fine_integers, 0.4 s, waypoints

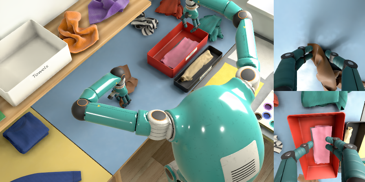R 636 -291 143, -4 0 -100, -93 -36 3, 32, tips 0 -25 145, 12 24 147, -12 24 147. L 454 246 17, -1 -1 -100, 94 33 -1, 33, tips 0 24 145, 12 -25 146, -12 -26 146. Base. Camera -539 610 1614, 52 -24 -82, -47 -88 -4
63572,-29136,14309,25729,-17702,-480,3211,0,-2512,14524,1152,2408,14657,-1151,2409,14672,45376,24562,1691,-18178,-25592,153,3255,0,2417,14483,1152,-2539,14611,-1151,-2556,14618,0,0,0

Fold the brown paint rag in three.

63603,-29122,14287,25726,-17701,-483,3190,0,-2479,14521,1152,2351,14649,-1152,2332,14663,45405,24602,1415,-18179,-25593,149,1207,0,1304,14233,1152,-1625,14408,-1151,-1615,14416,0,-1,0
